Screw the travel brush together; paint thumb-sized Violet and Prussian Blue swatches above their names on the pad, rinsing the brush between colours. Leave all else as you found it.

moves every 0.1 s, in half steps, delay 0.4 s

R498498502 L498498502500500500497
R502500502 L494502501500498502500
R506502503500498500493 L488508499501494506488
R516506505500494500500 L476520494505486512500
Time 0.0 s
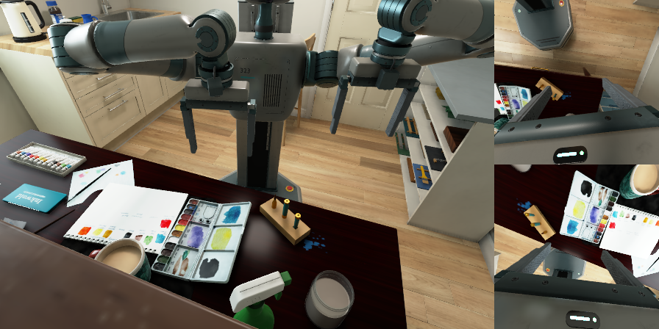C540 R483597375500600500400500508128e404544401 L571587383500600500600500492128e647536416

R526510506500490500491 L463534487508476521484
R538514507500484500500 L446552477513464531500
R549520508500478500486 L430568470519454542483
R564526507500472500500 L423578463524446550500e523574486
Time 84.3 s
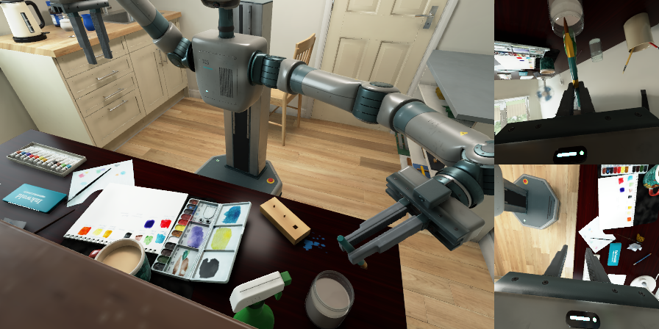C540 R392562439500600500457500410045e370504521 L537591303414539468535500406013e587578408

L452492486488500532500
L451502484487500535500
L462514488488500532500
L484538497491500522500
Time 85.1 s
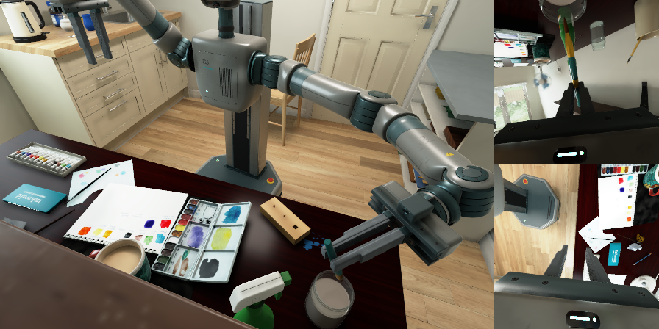C540 R392562439500600500457500410045e370504521 L529592299408520466535500406013e587586408

L519556510499500498500
L511534502490500495500
L505516496483502494500
L497504499492502496500
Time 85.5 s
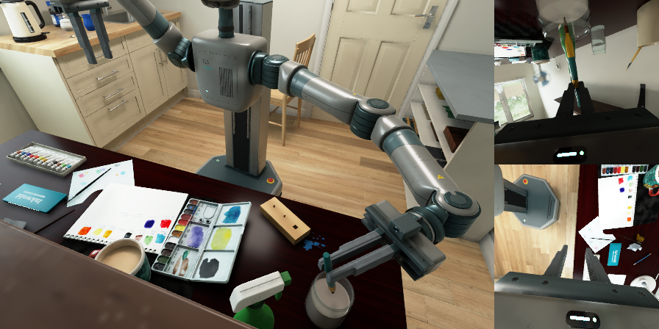C540 R392562439500600500457500410045e370504521 L531603300407513465535500406013e589592409

L492498507510500503500
L491496516524496508500
L495496521527496509500
L500496513510498505500
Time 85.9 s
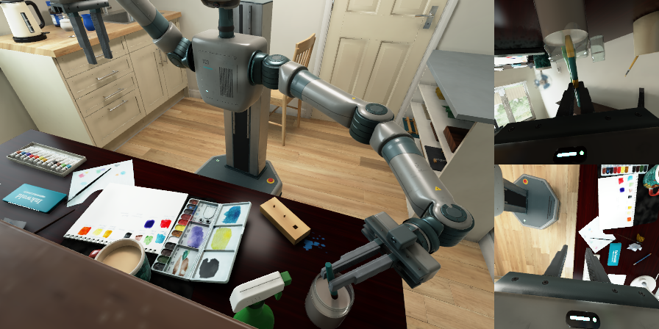C540 R392562439500600500457500410045e370504521 L534611300407513465535496406013e589595409

L504496501490502497500
L505496490476504492500
L502498487473504491500
L498496494488500496500
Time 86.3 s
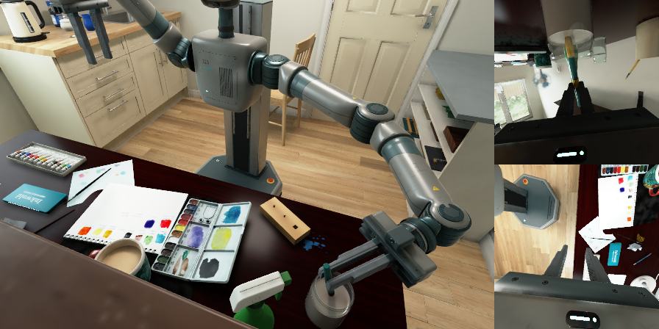C540 R392562439500600500457500410045e370504521 L532611301407514465536504407013e591595410

L494496506508498504500
L494496517524496508500
L497496520527496509500
L500496511512498504500
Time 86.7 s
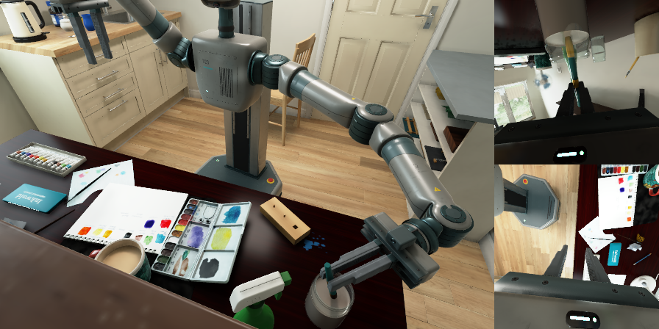C540 R392562439500600500457500410045e370504521 L533611300407513465535496406013e589595409

L504496501490502497500
L505496490476504492500
L502498487473504491500
L498496494488502496500
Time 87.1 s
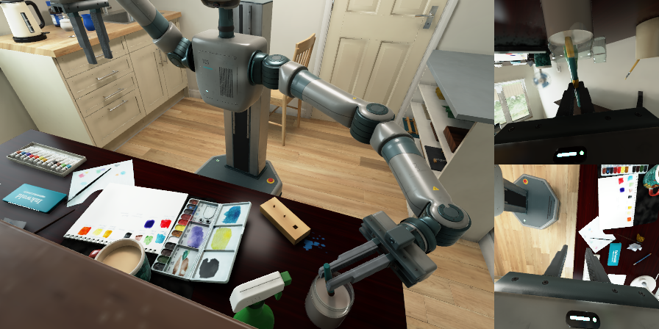C540 R392562439500600500457500410045e370504521 L533611301407513465536504407013e591595410

L492496507508498504500
L494496517522496509500
L495496521527496509500
L500496513512498504500
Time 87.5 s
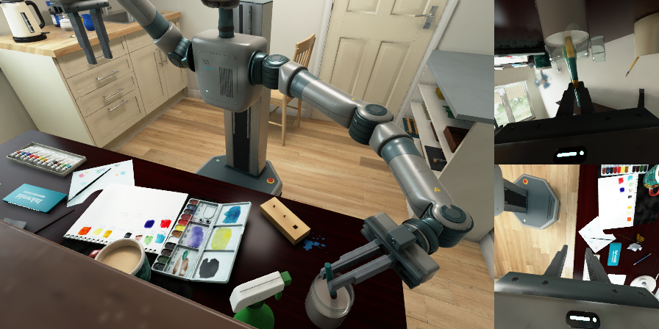C540 R392562439500600500457500410045e370504521 L533611300407513465535496406013e589596409

L504494501492502496500
L505496490476504492500
L502498487472504489500
L498498494488502496500
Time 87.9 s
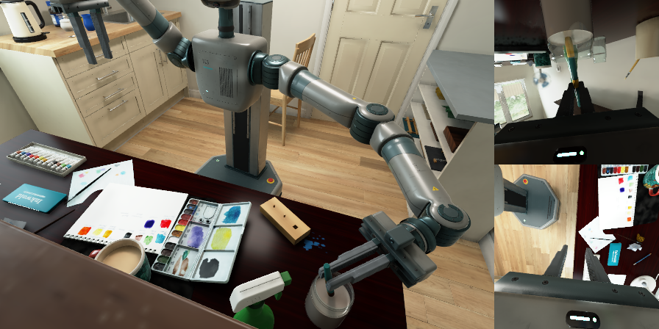C540 R392562439500600500457500410045e370504521 L533611301407513465536504407013e591595411

L494496507508498504500
L494494517522496509500
L497496520527496509500
L500496513512498504500
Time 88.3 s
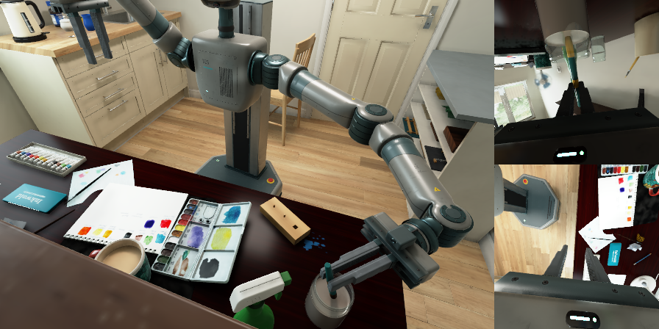C540 R392562439500600500457500410045e370504521 L533611300407513465535496406013e589596409

L503492501495502498500
L495472493485502495500
L484446491
L476420492495500498500
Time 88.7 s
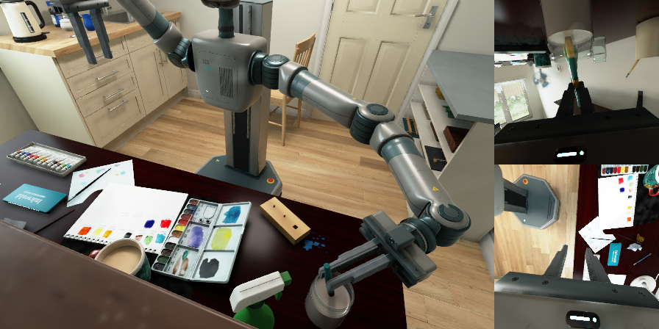C540 R392562439500600500457500410045e370504521 L533611301407513465536504407013e591595411

L470404494
L461404499
L452412509500502500500e492460496
L436436534499506498500
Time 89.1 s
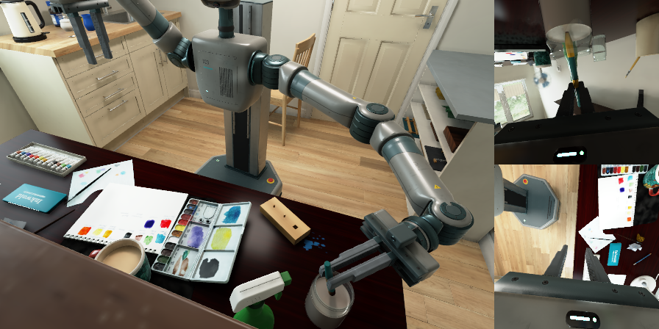C540 R392562439500600500457500410045e370504521 L532608301407513465535501407013e590594410

L420458561499510496500
L403482589500514494500
L393496605500516494500
L386506614500518494500
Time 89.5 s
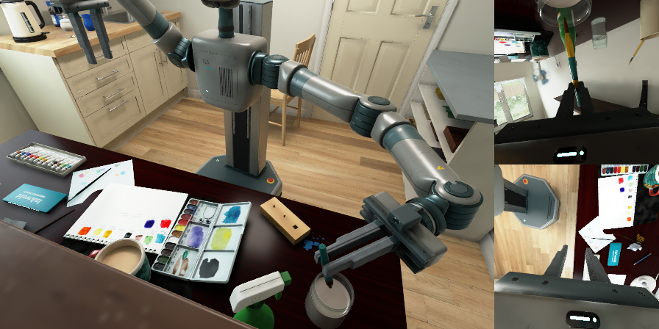C540 R392562439500600500457500410045e370504521 L526594300407514465535500406013e589588409

L384510615500518494500
L385512616499520492500
L385514616501520491500
L385514616501522491500e494492496
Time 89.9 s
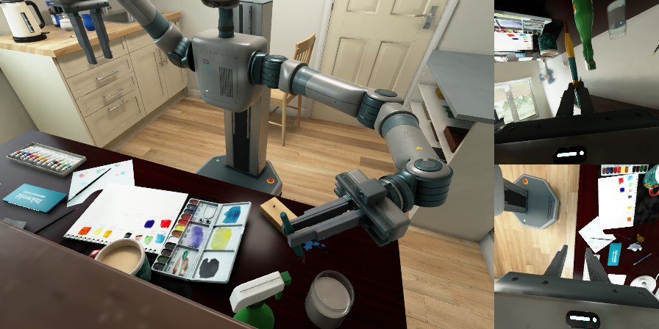C540 R392562439500600500457500410045e370504521 L514589309406516470531499405013e595586414

L385516616501524491500e488490491
L385520616498524490500e479488482
L387522616498526490500e473492478
L389528615498528490500e464492471
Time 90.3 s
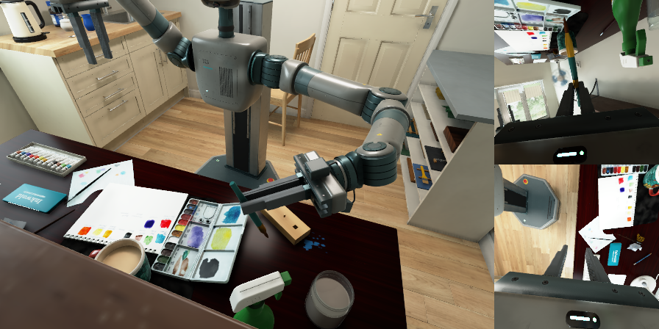C540 R392562439500600500457500410045e370504521 L493591329404520480520498402013e599586417

L389532615500530489500e453490464
L391542614500534489500
L394548613500538487500
L407558606500542487500
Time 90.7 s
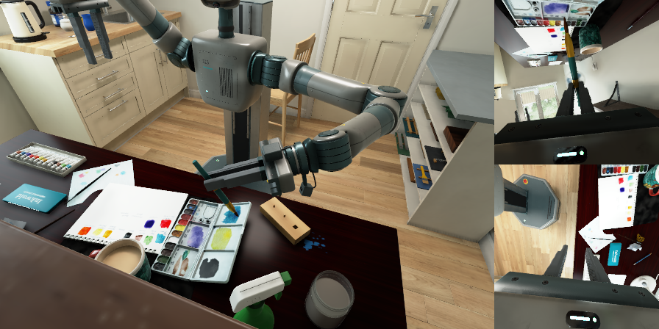C540 R392562439500600500457500410045e370504521 L474595348404526493507497400013e597584415

L420564595500542487500
L440566575502540489500
L457558556500536489500
L475544537501528491500
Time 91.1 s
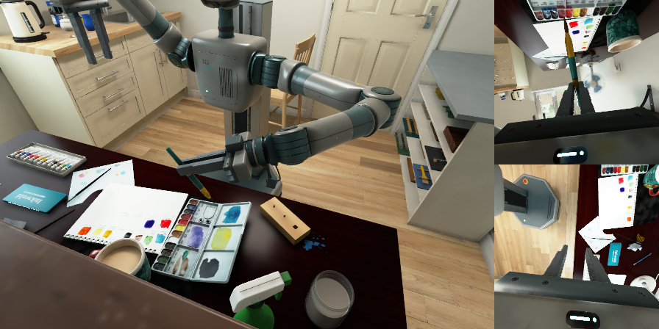C540 R392562439500600500457500410045e370504521 L456601366406532510488497401013e589583409

L487528522500520494500
L496516512
hold
hold
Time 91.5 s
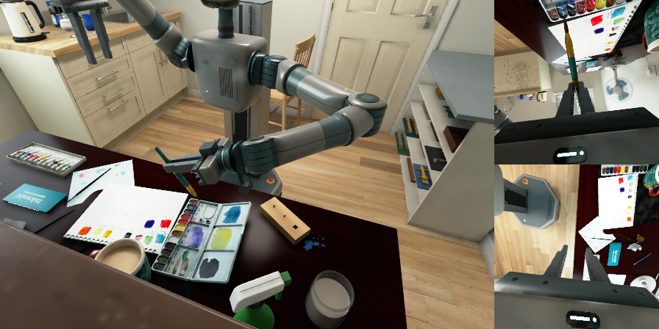C540 R392562439500600500457500410045e370504521 L445612379413538531466499406013e577585402

hold
hold
hold
hold
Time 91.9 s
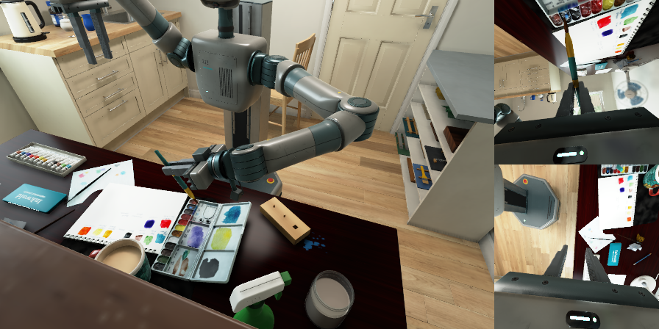C540 R392562439500600500457500410045e370504521 L444616382417540539458501409013e573586400

L500498500
hold
hold
hold
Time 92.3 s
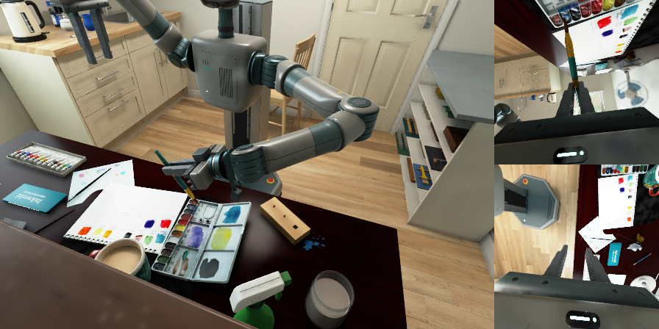C540 R392562439500600500457500410045e370504521 L444617382417540539458501409013e572586400

L491506505
L483514511
L472526517
L466532519498500501500
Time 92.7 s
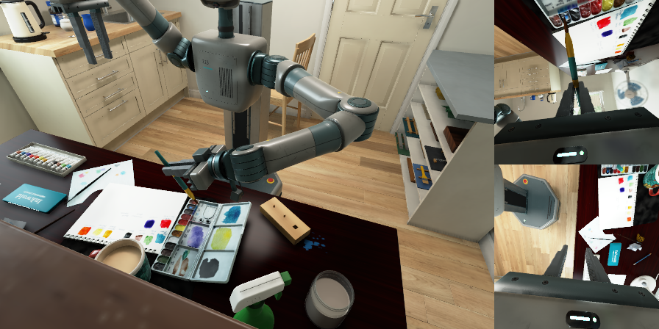C540 R392562439500600500457500410045e370504521 L444617382417540539458501409013e572586400

L468532518
L476524515
L484514508
hold
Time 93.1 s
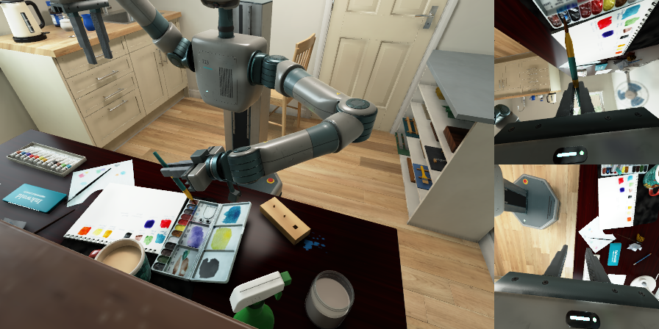C540 R392562439500600500457500410045e370504521 L441619382417540539458501409013e571587399

L489502504
L488498507
L495498508
L507498508
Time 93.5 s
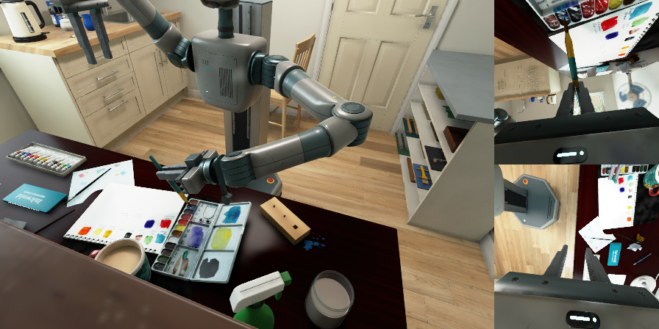C540 R392562439500600500457500410045e370504521 L437623385417540539458500409013e569589398

L518498502
L518498496
L506498494
L492498495
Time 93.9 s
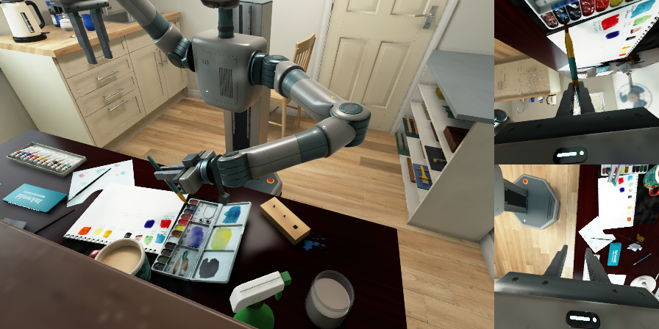C540 R392562439500600500457500410045e370504521 L435624385417540539458500409013e567589397

L482498502
L480498509
L491498510
L504496505
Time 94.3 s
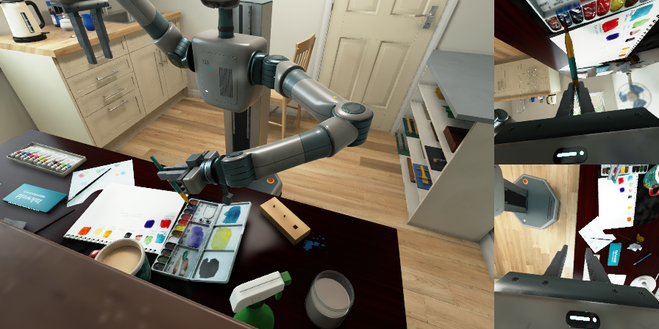C540 R393562439500600500457500410045e370504521 L438624385417540539458500409013e569589398

L509484501
L504470499
L485462493
L467464484500498500500
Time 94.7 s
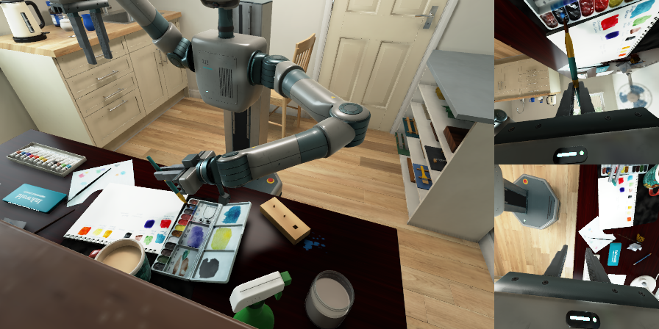C540 R392562439500600500457500410045e370504521 L435624385417540539458500409013e567589397

L448474474500494500500e449480482
L434484465500492500500e437484480
L424492460500490500500e426490478
L421496459500490500500e422500478
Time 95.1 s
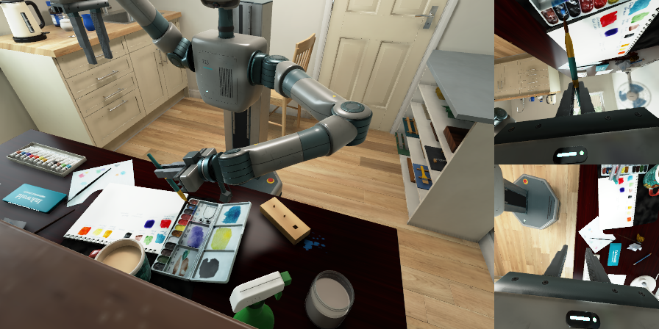C540 R393562439500600500457500410045e370504521 L436621384417540539458500409013e568588398

L418496457500490500500
L421496459498490501500
L423498458498490501500
L426498461498490501500
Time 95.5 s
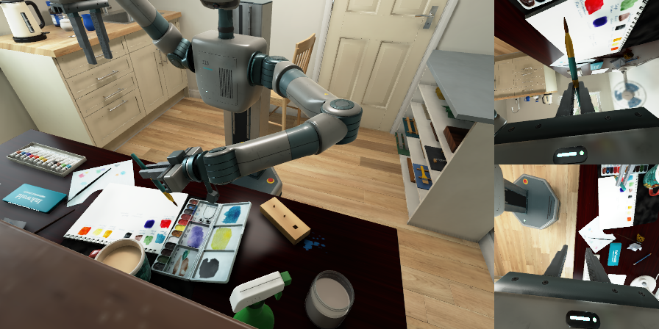C540 R392562439500600500457500410045e370505521 L426618379416540536461500408013e559585395

L436498466500492500500
L447496472500492500500
L462496482
R501498504 L474496488
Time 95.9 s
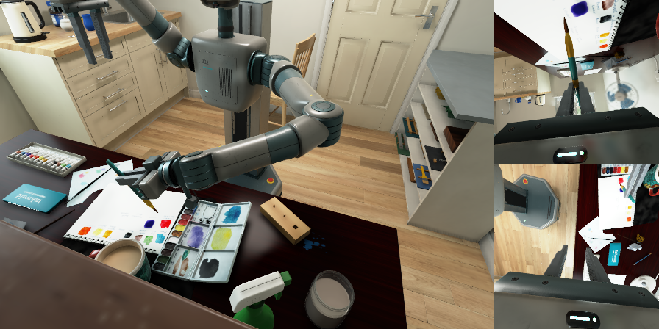C540 R392562439500600500457500410045e370504521 L413617372414540532465500406013e546585392

hold
hold
L498498501
hold
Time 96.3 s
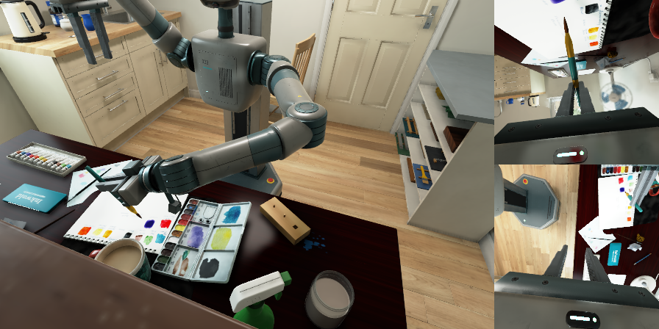C540 R392562439500600500457500410045e370504521 L404617367413540529469500405013e536585390

hold
hold
L496506499
L489516498
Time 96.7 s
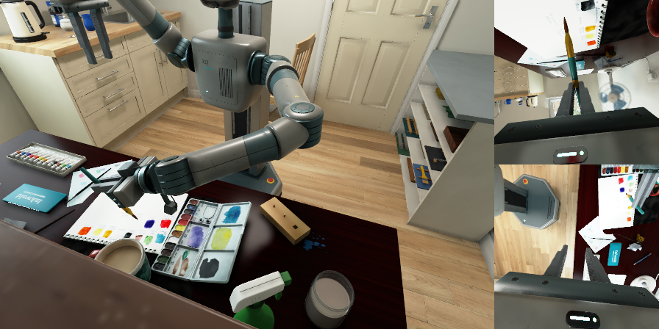C540 R392562439500600500457500410045e370504521 L402617365413540528470500405013e535585390

L480526499
L474530499500498500500
L473526501
L476520504
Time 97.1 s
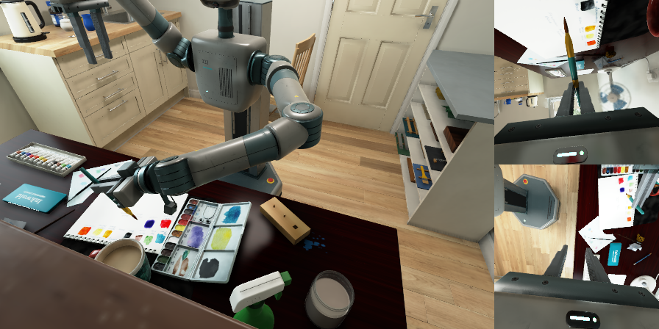C540 R392562439500600500457500410045e370504521 L402617365413540528470500405013e534585390

L485510505
hold
L498500505
hold
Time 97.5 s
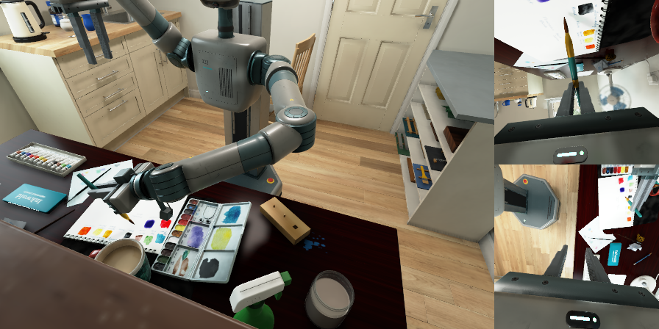C540 R392562439500600500457500410045e370504521 L398622365412540528470500405013e530588390

L502500510
L501498515
L503498520500500500500
L504498522
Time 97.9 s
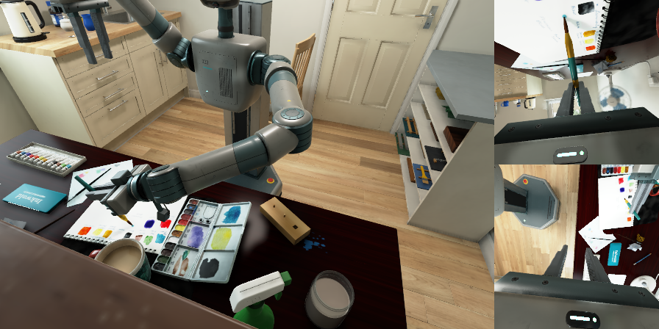C540 R392562439500600500457500410045e370504521 L396624365412540527471500404013e529589390

L506498521
L505498519
L501498515
L495498510
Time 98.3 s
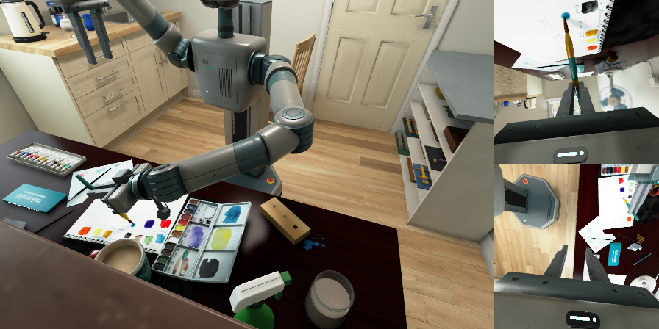C540 R392562439500600500457500410045e370504521 L396624367412540527471500404013e530589390

L489498506
L489498504
L490498497
L495498491
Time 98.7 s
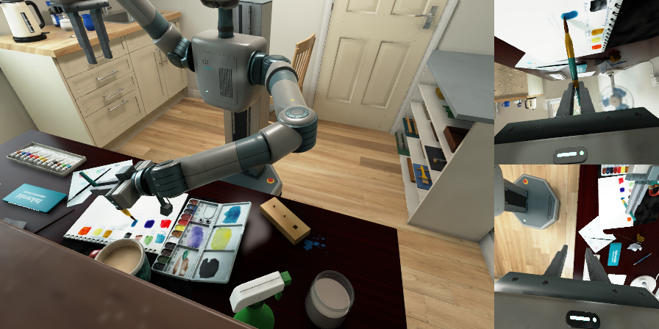C540 R392562439500600500457500410045e370504521 L397624370412540527470500404013e532588390

L496498484
L496498484
L496498482
L495498485
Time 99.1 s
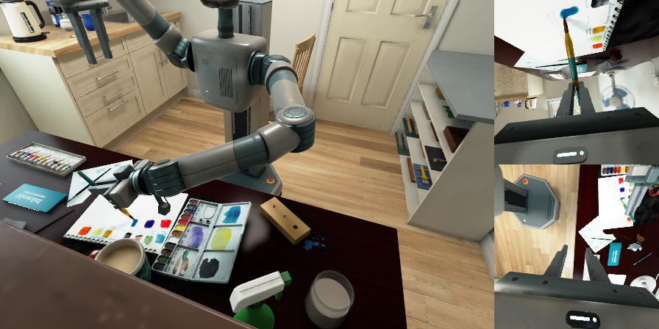C540 R392562439500600500457500410045e370504521 L396624370413540527470500405013e530588390

L495498491
L493498498
L492498501
L491498503
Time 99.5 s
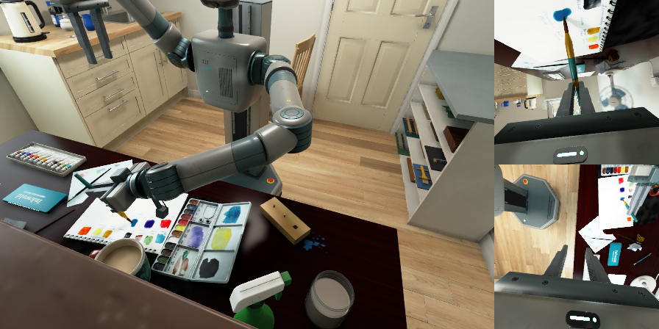C540 R392562439500600500457500410045e370504521 L395624367412540527470500404013e528589390

L495498508
L497498516
L501498521
L504498522
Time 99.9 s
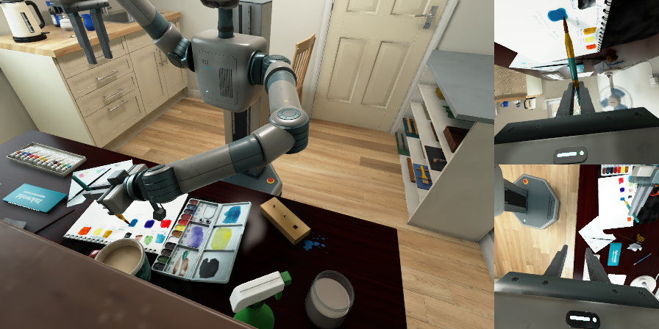C540 R392562439500600500457500410045e370504521 L394624366413540527470500404013e527589390

L506498521
L505498519
L504498516
L502496510
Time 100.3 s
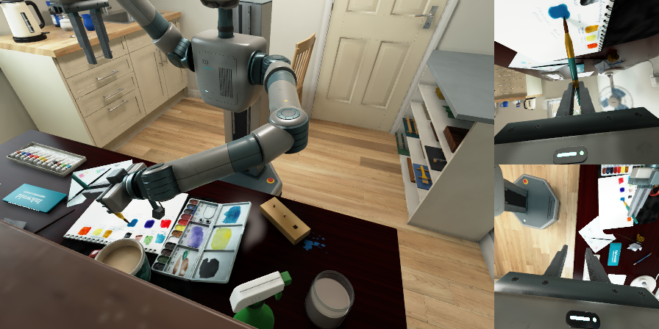C540 R392562439500600500457500410045e370504521 L393624367412540527470500404013e527589390

L500484506
L503472508499500496500
L511470524495502487500
L521480546489504474500
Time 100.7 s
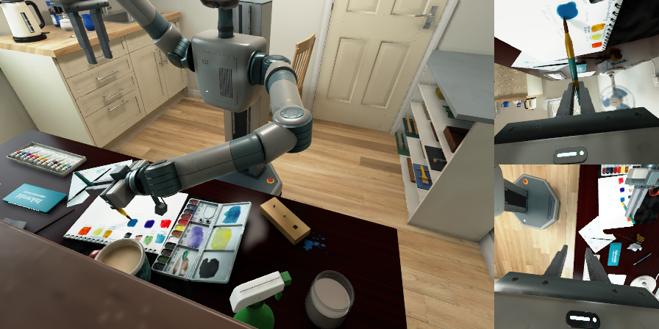C540 R392562439500600500457500410045e370504521 L394624370412540527470500404013e529588390

L536506574482506457500
L550530597477506442500
L561550610475508432500
L567562614474508429500
